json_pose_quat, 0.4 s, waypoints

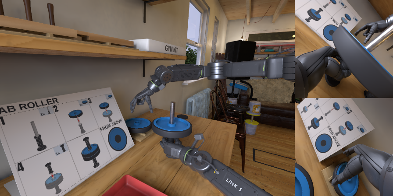R 642 -267 979, 0 0 -100, 99 13 0, 81, tips 12 -8 104, 20 87 105, 6 86 105, -8 34 56, -18 33 50. L 497 -202 881, 11 -99 -9, -99 -12 7, 25, tips 14 -20 104, 21 -56 105, 5 -58 105, -9 -36 47, -18 -35 43. Base. Camera 487 410 1208, 18 -96 -23, -98 -19 2
{"right": {"position": [0.642, -0.267, 0.979], "rotation": [0.000, -0.661, -0.751, -0.002], "gripper": 0.081, "thumb": [0.012, -0.008, 0.104], "index": [0.020, 0.087, 0.105], "middle": [0.006, 0.086, 0.105], "ring": [-0.008, 0.034, 0.056], "little": [-0.018, 0.033, 0.050]}, "left": {"position": [0.497, -0.202, 0.881], "rotation": [0.466, 0.569, -0.473, 0.485], "gripper": 0.025, "thumb": [0.014, -0.020, 0.104], "index": [0.021, -0.056, 0.105], "middle": [0.005, -0.058, 0.105], "ring": [-0.009, -0.036, 0.047], "little": [-0.018, -0.035, 0.043]}, "base": [0.000, 0.000, 0.000]}

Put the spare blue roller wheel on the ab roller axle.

{"right": {"position": [0.689, -0.367, 0.923], "rotation": [0.001, -0.710, -0.704, -0.001], "thumb": [0.012, -0.009, 0.104]}, "left": {"position": [0.497, -0.201, 0.879], "rotation": [0.466, 0.570, -0.473, 0.484], "gripper": 0.010, "thumb": [0.016, -0.052, 0.091], "index": [0.018, -0.038, 0.098], "middle": [0.005, -0.043, 0.099]}}
